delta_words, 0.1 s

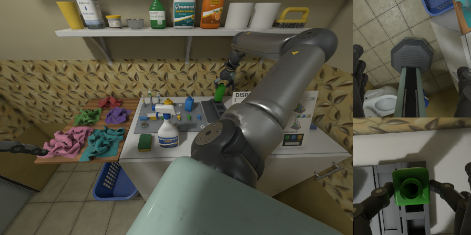R 309 391 740, 0 94 35, 100 -2 4, 44, tips 0 -32 145, 23 79 145, 0 29 147, -23 78 145. L -392 274 101, 0 100 0, 49 0 87, 126, tips 0 76 145, 23 -74 147, 0 -74 147, -23 -74 147. Base. Head -61 42. Camera 1406, 0 68 74, 100 0 0

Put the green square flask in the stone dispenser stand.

R down 5 tipaway 0 close 15t500517496i500500500m500474492r500501500 L right 0 tipaway 0 B500500500
